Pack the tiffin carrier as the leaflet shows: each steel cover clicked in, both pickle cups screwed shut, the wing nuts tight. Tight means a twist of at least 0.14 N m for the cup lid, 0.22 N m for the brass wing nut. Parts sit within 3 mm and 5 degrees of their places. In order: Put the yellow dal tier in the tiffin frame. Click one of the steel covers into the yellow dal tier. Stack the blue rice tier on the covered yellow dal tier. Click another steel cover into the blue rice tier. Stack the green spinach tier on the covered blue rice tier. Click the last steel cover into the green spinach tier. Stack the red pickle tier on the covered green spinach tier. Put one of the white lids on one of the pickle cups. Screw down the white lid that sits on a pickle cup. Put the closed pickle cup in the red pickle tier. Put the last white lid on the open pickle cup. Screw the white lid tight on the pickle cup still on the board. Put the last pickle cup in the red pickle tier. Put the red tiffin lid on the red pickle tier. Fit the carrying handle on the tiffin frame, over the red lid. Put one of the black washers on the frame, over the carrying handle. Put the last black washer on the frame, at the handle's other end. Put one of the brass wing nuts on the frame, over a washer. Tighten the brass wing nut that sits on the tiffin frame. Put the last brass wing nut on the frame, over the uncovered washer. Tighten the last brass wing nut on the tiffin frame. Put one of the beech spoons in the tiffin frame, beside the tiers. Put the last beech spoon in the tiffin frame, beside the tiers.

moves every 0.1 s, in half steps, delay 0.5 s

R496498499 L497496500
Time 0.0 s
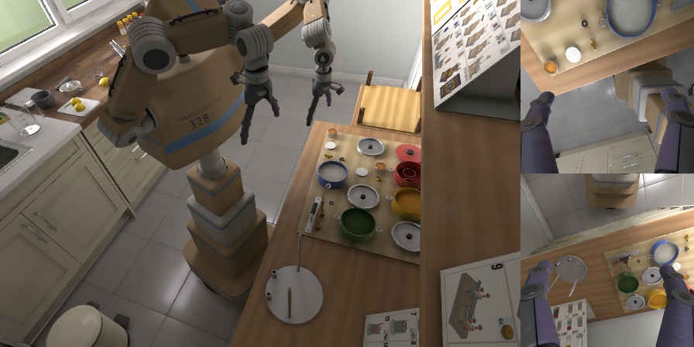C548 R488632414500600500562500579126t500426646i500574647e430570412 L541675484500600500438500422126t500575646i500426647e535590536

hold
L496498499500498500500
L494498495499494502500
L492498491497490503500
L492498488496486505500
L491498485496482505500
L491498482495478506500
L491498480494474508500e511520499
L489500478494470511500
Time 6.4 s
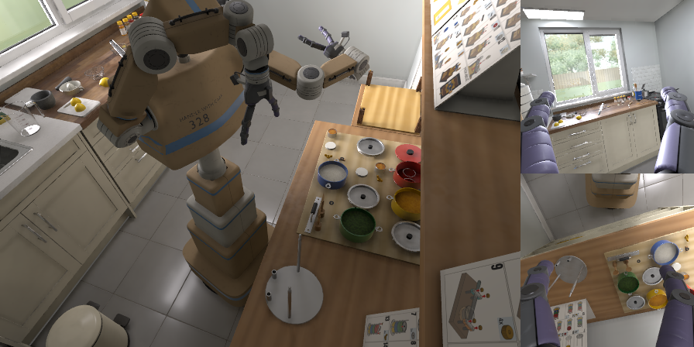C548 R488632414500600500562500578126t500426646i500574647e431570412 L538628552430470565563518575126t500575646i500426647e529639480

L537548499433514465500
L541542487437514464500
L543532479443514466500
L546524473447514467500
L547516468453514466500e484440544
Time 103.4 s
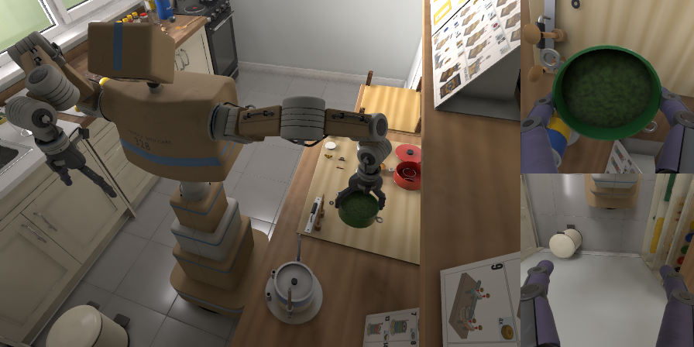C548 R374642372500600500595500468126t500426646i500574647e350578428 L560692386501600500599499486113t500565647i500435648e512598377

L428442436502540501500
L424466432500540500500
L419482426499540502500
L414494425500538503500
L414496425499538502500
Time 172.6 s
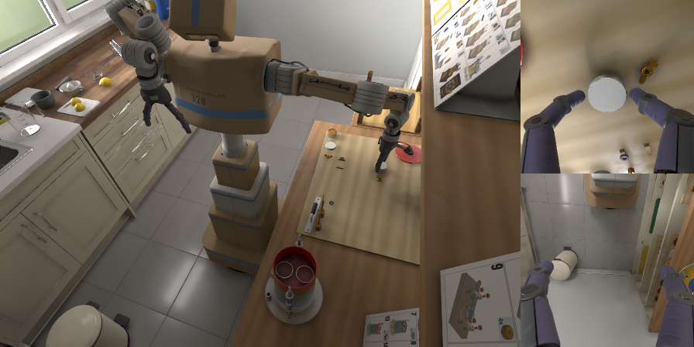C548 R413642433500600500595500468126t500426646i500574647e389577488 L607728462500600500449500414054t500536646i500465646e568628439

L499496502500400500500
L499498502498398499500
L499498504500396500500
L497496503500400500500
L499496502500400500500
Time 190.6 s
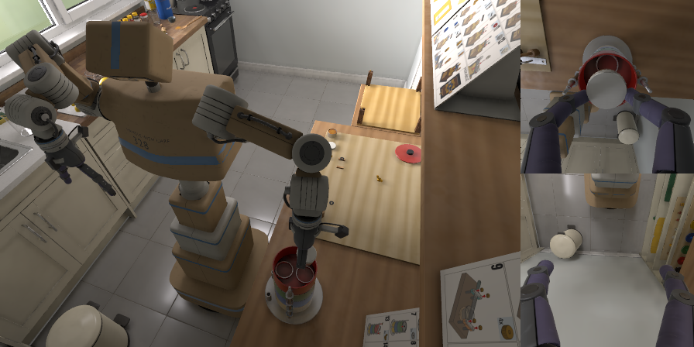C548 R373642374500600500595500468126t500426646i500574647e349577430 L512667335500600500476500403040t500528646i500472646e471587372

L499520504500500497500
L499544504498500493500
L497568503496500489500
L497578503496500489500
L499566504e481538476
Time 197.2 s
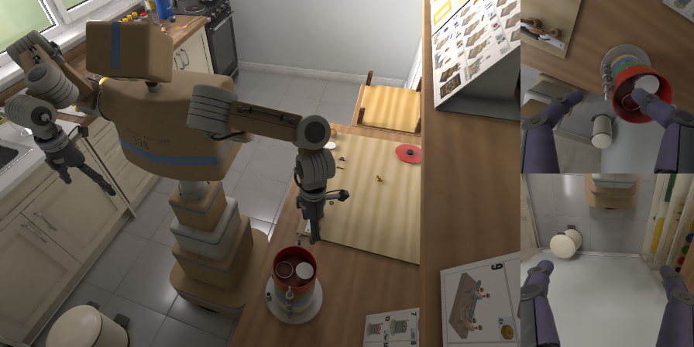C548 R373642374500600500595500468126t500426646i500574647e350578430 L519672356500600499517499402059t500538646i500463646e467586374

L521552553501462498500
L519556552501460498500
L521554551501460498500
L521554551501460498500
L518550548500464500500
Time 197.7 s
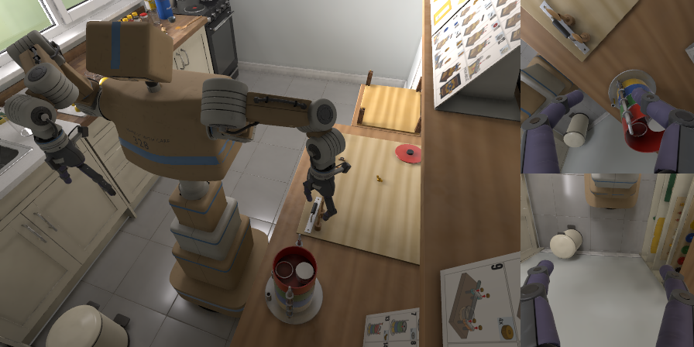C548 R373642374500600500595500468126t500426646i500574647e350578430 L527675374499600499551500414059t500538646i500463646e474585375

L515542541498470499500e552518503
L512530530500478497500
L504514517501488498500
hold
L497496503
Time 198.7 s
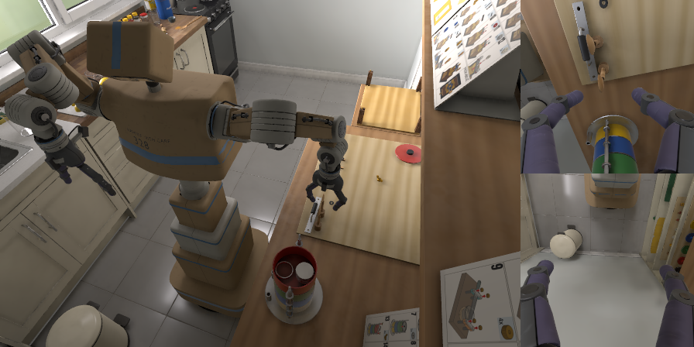C548 R373642374500600500595500468126t500426646i500574647e349578430 L536698393500600500588500453059t500538646i500463646e497595372

B469497500
B462497500
B454497500
B446496500
B442495501
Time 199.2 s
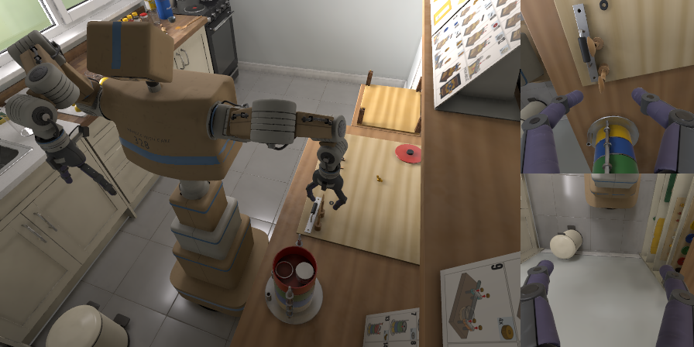C548 R373642375500600501595500468126t500426646i500574647e350578432 L536698394500600501588500452059t500538646i500463646e497595374

B437495501
B433495500
B430494500
B430494501
B429494501
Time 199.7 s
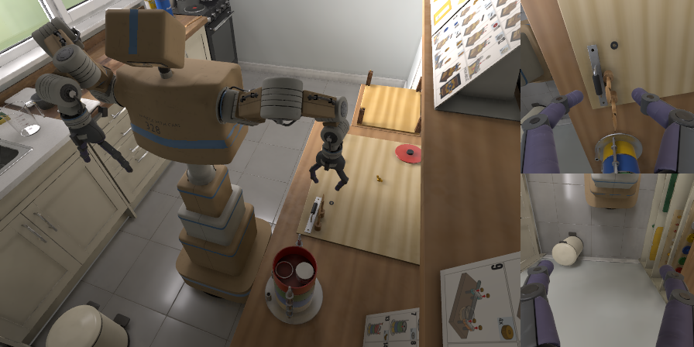C548 R379642397500600500595500468126t500426646i500574647e355577453 L542698416500600500588500452059t500538646i500463646e503594395

B431495500
B432495500
B435495500
B440495500
B446496500
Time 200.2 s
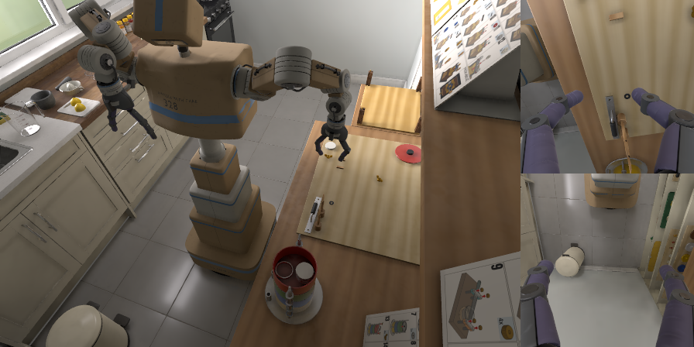C548 R388642432500600500595500468126t500426646i500574647e364578488 L550697452500600500588500453059t500538646i500463646e511594430

B453496501
B459496501
B468497500
B476498500
B486499500
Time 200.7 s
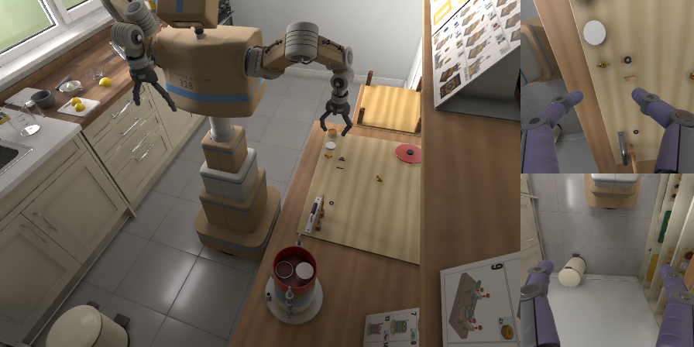C548 R396642466500600500595500468126t500426646i500574647e373578522 L559697486500600500588500453059t500538646i500463646e520595464

B494500500
hold
hold
hold
hold
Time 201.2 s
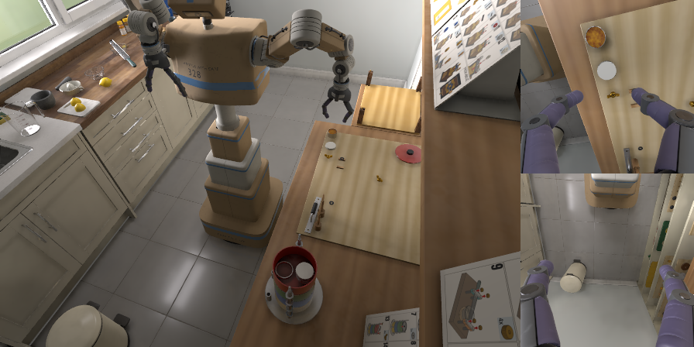C548 R401642485500600500595500468126t500426646i500574647e377578541 L564697506500600500588500453059t500538646i500463646e524595483

hold
hold
hold
L497524500
L494554498
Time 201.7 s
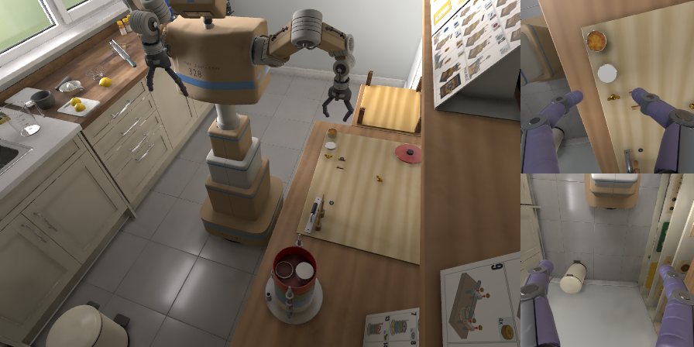C548 R401642486500600500595500468126t500426646i500574647e378578542 L564698506500600500588500453059t500538646i500463646e525595485

L495580496
L494592495
L494580495
L494556498
L494528501
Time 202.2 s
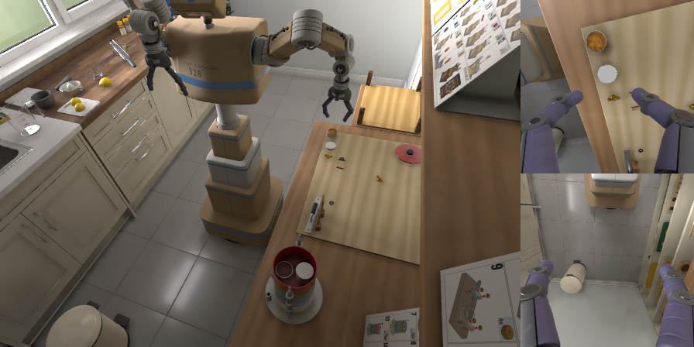C548 R401642486500600500595500468126t500426646i500574647e378578542 L564700506500600500588500453059t500538646i500463646e526596484

L497506503
hold
hold
hold
hold
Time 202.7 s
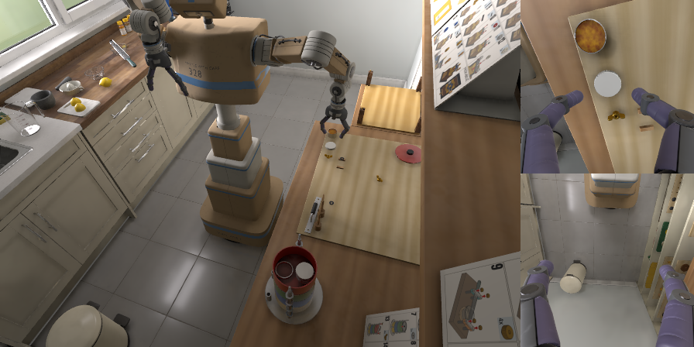C548 R402642486500600500595500468126t500426646i500574647e378578542 L563721504499600500588501453059t500538646i500463646e535610480

L497514495
L493534489
L492544491
L495544493
L498534499
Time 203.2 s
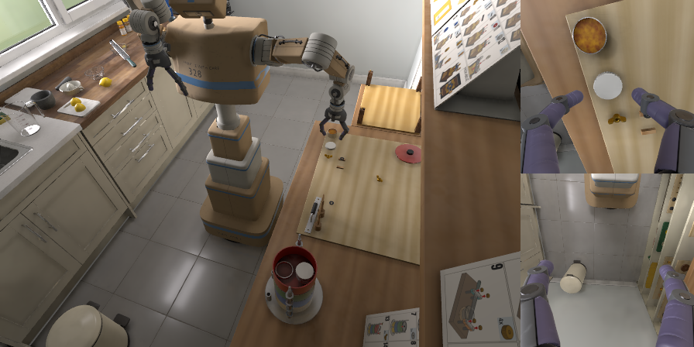C548 R401642486500600500595500468126t500426646i500574647e378578542 L563722504500600500588500453059t500538646i500463646e535611480

L497520503
L499508504
hold
Li500499501
Lt500494501i500505501
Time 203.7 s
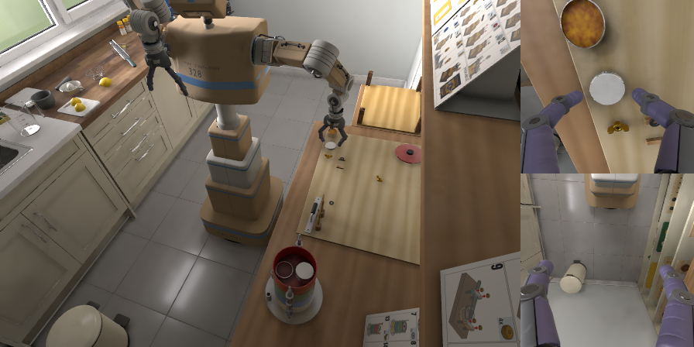C548 R401642486500600500595500468126t500426646i500574647e378578542 L562731502500600500588500453059t500538646i500463646e537617479

R499498504 Lt500488501i500512501
Lt500488500
Lt500495499i500508499
Lt500486495i500522493
Lt500476491i500536486
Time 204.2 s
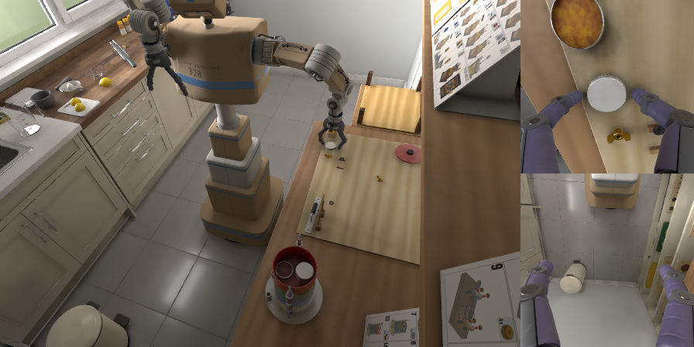C548 R401642486500600500595500468126t500426646i500574647e378578542 L562734502500600500588500453059t500538646i500462646e539620479

L499498502t500473489i500539483
Lt500473490i500539484
hold
hold
L497490503498492499500
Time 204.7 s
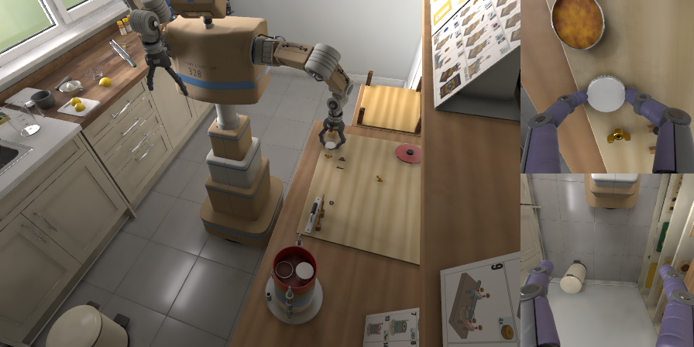C548 R401642486500600500595500468126t500426646i500574647e378578542 L562734502500600500588501453042t500528646i500470646e539620479

L497482503498480499500e501484506
L499476502500470500500
L499472502500464500500
L499470504500462500500
L499468504500462500500
L499470504500462500500
L501472506500460500500
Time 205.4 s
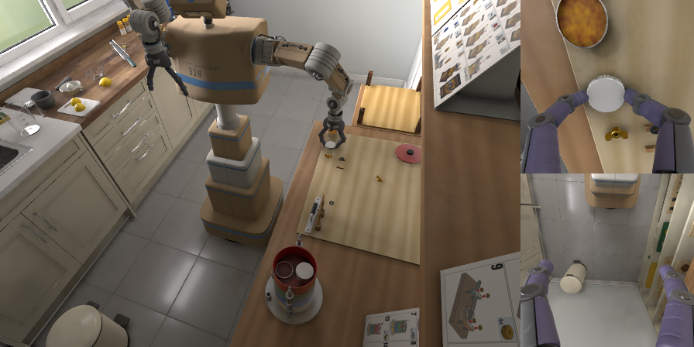C548 R401642486500600500595500468126t500426646i500574647e378578542 L562733502500600500591500459041t500527645i500470646e539618479

L505478509500462500500
L509482515500462500500
L510488519499462502500
L512490523500462500500
L514492524500462500500
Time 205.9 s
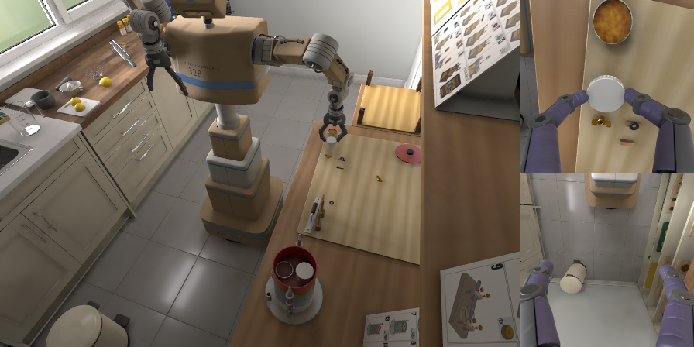C548 R401642486500600500595500468126t500426646i500574647e377577542 L562725502500600500600500492041t500527645i500470646e536611480

L514490524500460500500
L515492525500462500500
L515492525500462500500
L515492525500462500500
L515490525498462499500
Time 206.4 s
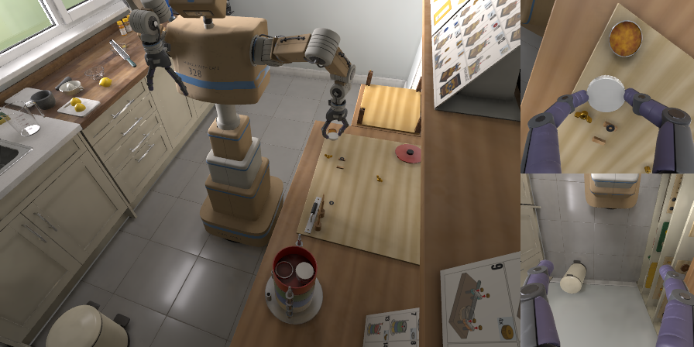C548 R402642486500600500595500468126t500426646i500574647e377577542 L564722506500600500596500527041t500527645i500470646e538609483

L514490524498462499500
L514492524500462500500
L514492524500462500500e514496517
L514492524500464500500e514496517
L512492520500470500500e513498513
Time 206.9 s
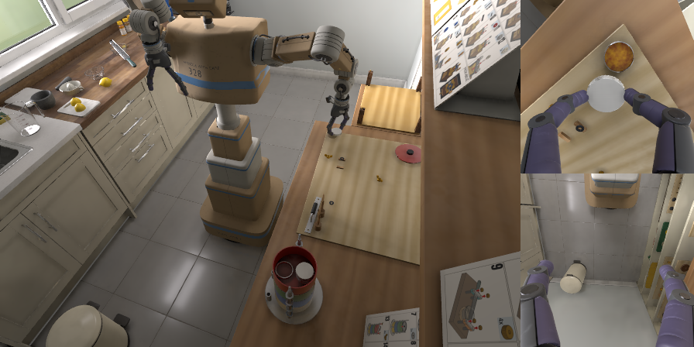C548 R401642486500600500595500468126t500426646i500574647e377577542 L569720512500600500580500560041t500527645i500470646e543609487

L509494515500478500500
L502496510500488500500
hold
hold
hold
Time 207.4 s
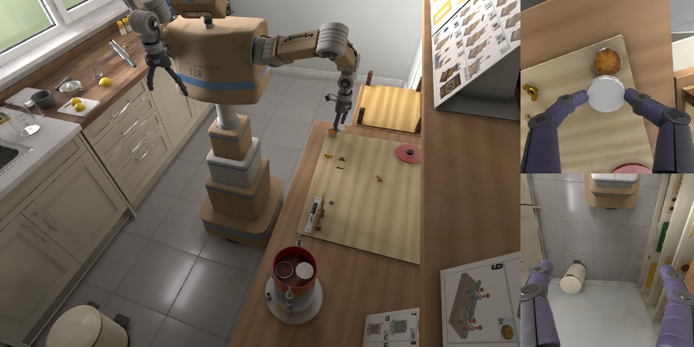C548 R401642486500600500595500468126t500426646i500574647e378578542 L573719517500600500555500584041t500527645i500470646e547608491

L482506509
L467516515
L462522515
L466522513
L478524511
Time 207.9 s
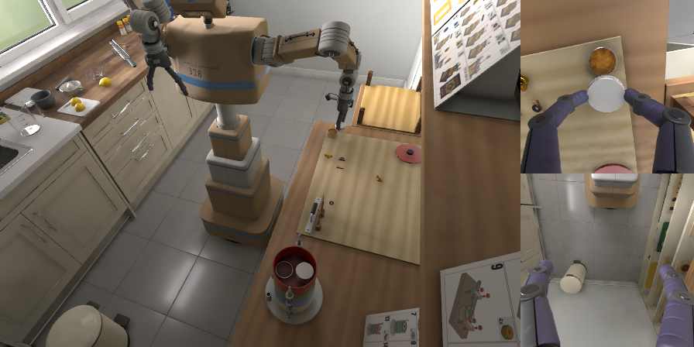C548 R401642486500600500595500468126t500426646i500574647e377578542 L574718519500600500546500589041t500527645i500470646e548608492

L492522506
L499518502
L499512502
L497508503
L497508503
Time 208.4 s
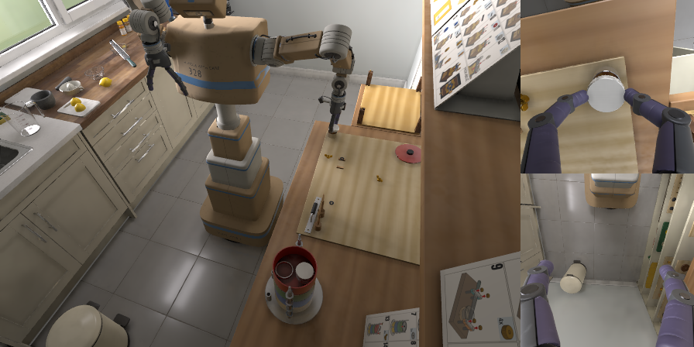C548 R401642486500600500595500468126t500426646i500574647e377578542 L567724522500600500546500589041t500527645i500470646e550610492

L499508502
L499510502500506500500
L500510503500544500500
L500508503500586500500
L500506500500610500500
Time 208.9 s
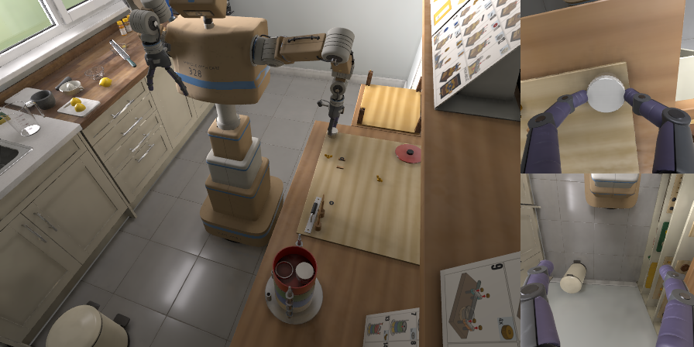C548 R401642486500600500595500468126t500426646i500574647e377578542 L566728522500600500546500589041t500527645i500470646e552614493

L500506500500612500500
L499506502500612500500
L499506502500614500500
L497506500500612500500
L497506500500614500500
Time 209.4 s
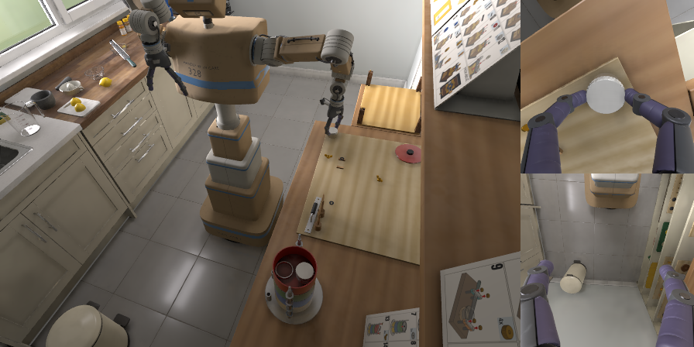C548 R401642486500600500595500468126t500426646i500574647e378578542 L566729522500600500578500563041t500527645i500470646e552615492

L497506500500612500500
L497506500500612500500
L496506502500614500500e500506497
L496506502500614500500
L497504503500614500500
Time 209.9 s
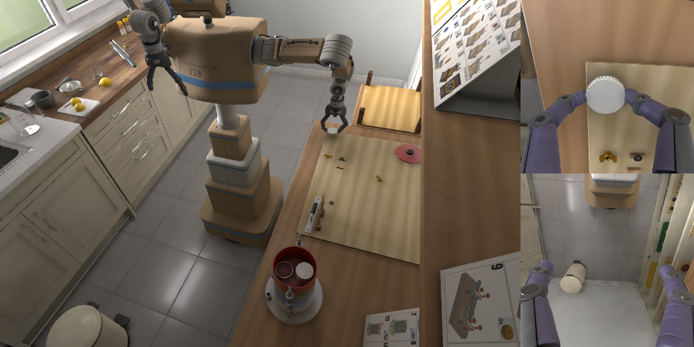C548 R401642486500600500595500468126t500426646i500574647e378578542 L566729521500600500594500466041t500527645i500470646e551617490

L497504503500614500500
L497504503500612500500
L497504503500612500500
L497504503500612500500
L497504503502614501500
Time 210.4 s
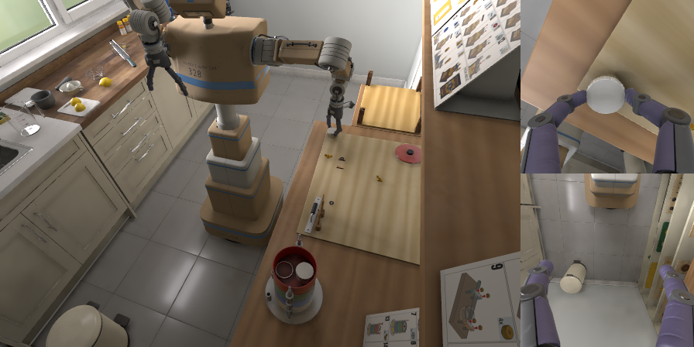C548 R401642486500600500595500468126t500426646i500574647e378578542 L566729521501600500521500402041t500527645i500470646e550619488

L496504505502612501500
L499504504500606500500
L499504504500568500500
L499504504500526500500
hold
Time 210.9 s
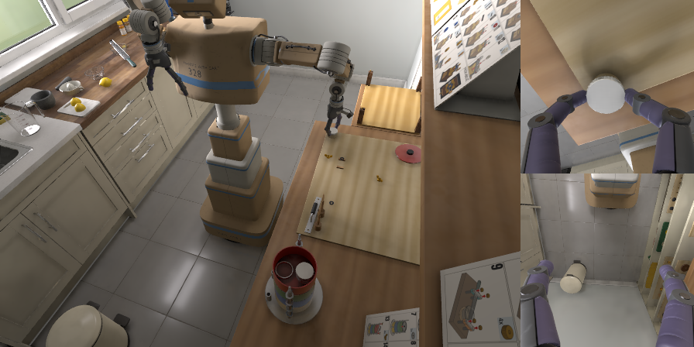C548 R401642486500600500595500468126t500426646i500574647e378578542 L566729521501600500427500431041t500527645i500470646e549621487

hold
L497500503t500480494i500531489
L497498503t500493499i500511498
L497496503t500501500i500499500
L499496502t500503500i500497500
